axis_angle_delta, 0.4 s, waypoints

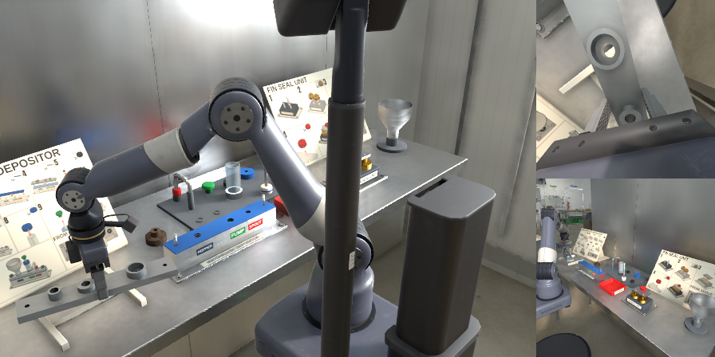R 373 402 986, 0 0 -100, -97 25 0, 56. Base. Camera -495 692 1647, 67 -59 -45, -67 -74 -2

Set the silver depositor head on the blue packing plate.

position: -0.2 -8.6 2.7; rotation: 0.00 0.00 -1.00 40.7; gripper: 4.5
base: 0.0 0.0 0.0
